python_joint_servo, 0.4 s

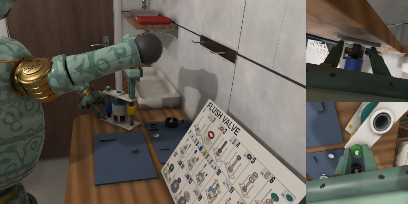R joints 126 52 -120 105 132 -94 120, 478 -284 160, 0 0 -100, 71 70 0, 24. L joints 67 10 -80 69 -80 49 -78, 494 -135 22, -9 -86 -51, 99 -10 0, 55. Torso joints 315. Base. Camera -426 -845 594, 82 41 -40, 46 -89 3
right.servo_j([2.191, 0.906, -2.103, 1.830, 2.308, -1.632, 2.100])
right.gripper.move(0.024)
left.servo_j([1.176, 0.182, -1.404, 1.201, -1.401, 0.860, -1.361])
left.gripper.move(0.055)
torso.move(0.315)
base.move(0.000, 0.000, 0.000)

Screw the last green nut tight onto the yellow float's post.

right.servo_j([2.189, 0.903, -2.104, 1.825, 2.307, -1.630, 2.108])
right.gripper.move(0.039)
left.servo_j([1.175, 0.173, -1.419, 1.182, -1.413, 0.860, -1.358])
